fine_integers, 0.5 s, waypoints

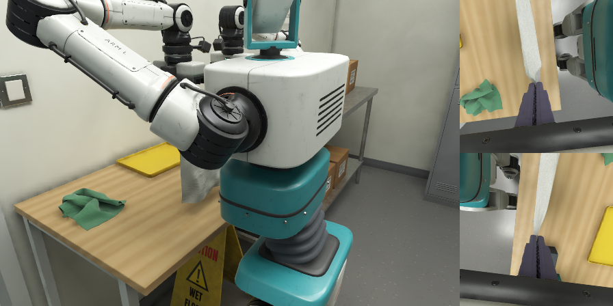R 279 -193 276, 1 1 -100, 100 -5 1, 2. L 291 29 276, 0 1 -100, -100 5 0, 2. Base. Camera -230 632 536, 49 -78 -38, -85 -53 -1
27917,-19294,27568,-22737,-21643,-161,232,29068,2865,27584,-21560,22755,97,241,0,0,0

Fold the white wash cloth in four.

27827,-20235,27776,-22774,-21661,-83,132,28862,1991,27784,-21606,22775,22,196,1,-7,1
